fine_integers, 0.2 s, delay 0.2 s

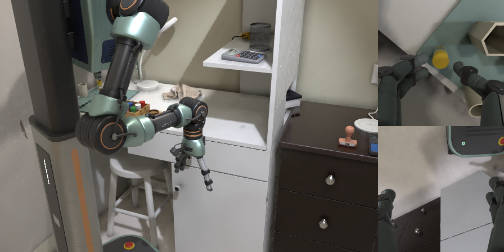R 204 -259 763, 0 0 -100, 0 100 0, 126, tips 0 -75 146, 12 74 147, -12 74 147. L 392 710 826, 0 0 -100, -34 -94 0, 34, tips 0 26 146, 12 -25 147, -12 -25 147. Base. Camera -498 -1093 1462, 57 70 -43, 77 -64 -2
20364,-25925,76257,0,-31406,17,12610,0,-7488,14559,1151,7364,14674,-1152,7364,14674,39194,70967,82557,-30942,5390,-35,3382,0,2588,14580,1151,-2486,14688,-1152,-2522,14691,0,0,0

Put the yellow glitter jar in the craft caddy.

20397,-25924,76255,-3,-31398,-1,12610,0,-7487,14560,1151,7360,14675,-1152,7360,14675,39251,70908,81925,-30998,5255,-31,3390,0,2598,14577,1151,-2496,14682,-1152,-2531,14685,-6,-6,0
